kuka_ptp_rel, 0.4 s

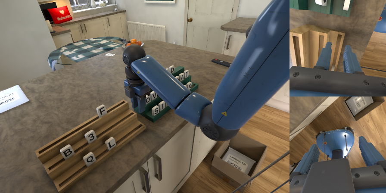R joints -15 5 111 0 -113 15, 446 -120 115, 4 1 -100, 0 -100 -1, 94. L joints 28 8 110 1 -113 88, 435 402 128, 7 2 -100, -90 -43 -7, 30. Torso joints 838. Base. Camera -85 509 549, 79 -21 -57, -31 -95 -8

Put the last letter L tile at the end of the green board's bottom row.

R: PTP_REL {A1 0.00, A2 0.04, A3 -0.06, A4 0.00, A5 0.01, A6 0.00}
L: PTP_REL {A1 15.57, A2 2.74, A3 -2.75, A4 1.45, A5 0.59, A6 -15.00}
